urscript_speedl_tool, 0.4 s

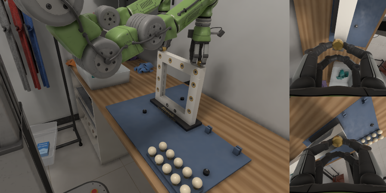R 231 255 756, 1 100 0, -1 0 -100, 19, tips 17 -17 145, 18 17 145, -18 5 140, -18 -4 140. L 96 257 999, 0 100 0, -76 0 -65, 18, tips 18 17 145, 18 -17 146, -18 -5 141, -18 4 141. Base. Camera 1391, 1 50 87, 100 -2 0

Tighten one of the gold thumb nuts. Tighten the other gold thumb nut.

speedl(in_tool([0.017, -0.035, 0.001, -0.01, -0.02, 2.22]), a=5) # right
rq_move(247) # right
set_thumb([0.000, 0.000, 0.000]) # right
set_index([0.000, 0.000, 0.000]) # right
set_middle([0.000, 0.000, 0.000]) # right
set_ring([0.000, 0.000, 0.000]) # right
speedl(in_tool([0.017, -0.033, 0.001, -0.02, 0.00, 2.22]), a=5) # left
rq_move(247) # left
set_thumb([0.000, 0.000, 0.000]) # left
set_index([0.000, 0.000, 0.000]) # left
set_middle([0.000, 0.000, 0.000]) # left
set_ring([0.000, 0.000, 0.000]) # left
set_base([0.000, 0.000, 0.000])
